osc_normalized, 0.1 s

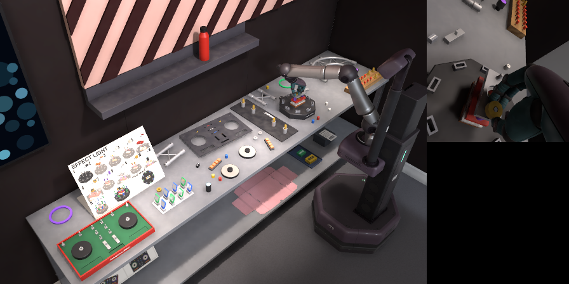R 541 92 137, -1 0 -100, -20 -98 1, 15, tips 6 33 122, 23 65 125, 6 61 124, -10 41 58, -21 40 52. Base. Camera -721 1803 1588, 57 -48 -67, -64 -77 -1

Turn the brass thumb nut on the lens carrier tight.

[0.000, 0.000, 0.000, -0.001, 0.003, -0.078, 1.00, 0.000, 0.000, 0.000, 0.000, 0.000, 0.000, -0.002, -0.006, -0.005, 0.000, 0.000, 0.000, -0.002, 0.005, -0.006, 0.000, 0.000, 0.000]
